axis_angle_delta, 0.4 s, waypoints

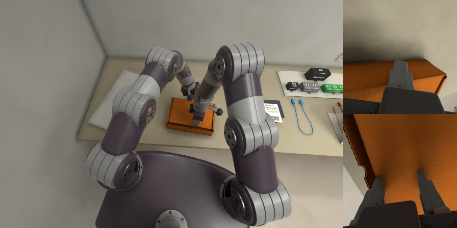R 405 -32 85, 0 1 -100, 100 2 0, 54. L 539 -16 68, 1 -42 -91, 3 -91 42, 0. Base. Camera 8 15 830, 47 10 -88, 22 -98 0

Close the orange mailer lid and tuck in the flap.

right position: 0.1 -0.1 1.2; rotation: 0.42 -0.87 0.25 0.3; gripper: 5.5
left position: 0.1 0.0 1.0; rotation: -0.05 0.95 -0.29 0.5
base: 0.0 0.0 0.0
